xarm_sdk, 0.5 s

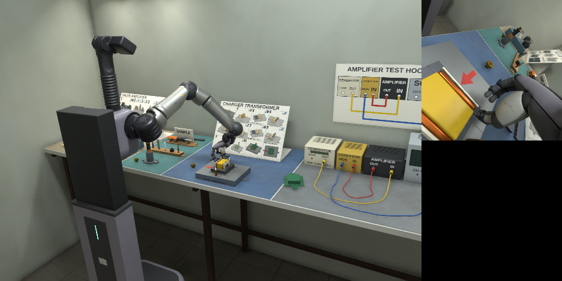R 418 -304 53, 0 1 -100, 4 100 1, 24, tips 13 21 104, 20 57 105, 5 57 105, -8 34 55. Base. Camera -1015 -1092 766, 81 47 -35, 48 -88 -6
arm.set_servo_cartesian([417.6, -303.7, 52.7, 179.6, 0.1, 177.6])
arm.set_gripper_position(254)
arm.move_thumb(12.8, 20.7, 104.2)
arm.move_index(19.6, 57.3, 105.2)
arm.move_middle(5.5, 57.4, 105.1)
arm.move_ring(-8.3, 34.0, 55.0)
base.move(0.0, 0.0, 0.0)

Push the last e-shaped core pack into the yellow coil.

arm.set_servo_cartesian([445.9, -294.1, 66.4, 179.2, 2.9, 161.6])
arm.set_gripper_position(270)
arm.move_thumb(13.0, 18.7, 104.2)
arm.move_index(19.5, 59.9, 105.2)
arm.move_middle(5.4, 60.0, 105.1)
arm.move_ring(-8.3, 34.0, 55.1)
